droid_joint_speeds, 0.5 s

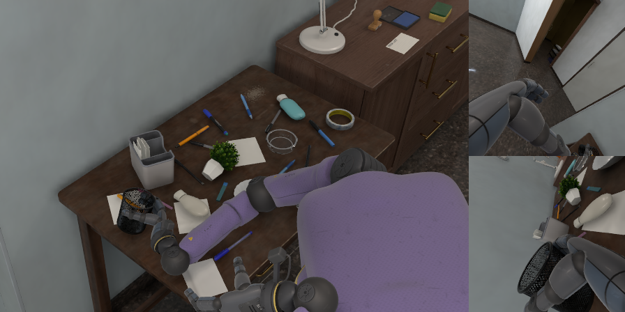R joints 49 33 -59 82 -35 -105 -148, 606 -410 108, 84 -51 20, -42 -83 -36, 82, tips 16 -11 104, 26 87 107, 7 87 107. L joints 100 37 -47 141 -116 98 -23, 431 77 427, 36 -85 -37, -82 -48 31, 83, tips 17 11 104, 26 -92 107, 7 -92 107. Torso joints 261. Camera 490 795 1391, -8 -73 -68, -100 8 4

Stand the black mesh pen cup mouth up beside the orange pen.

[0.03, 0.06, -0.12, 0.01, 0.09, -0.01, -0.47, 0.18, 0.000, 0.000, 0.000, 0.000, 0.000, 0.000, 0.000, 0.000, 0.000, 0.00, 0.00, 0.00, 0.00, 0.00, 0.00, 0.00, 0.00, 0.000, 0.000, 0.000, 0.000, 0.000, 0.000, 0.000, 0.000, 0.000, 0.000]
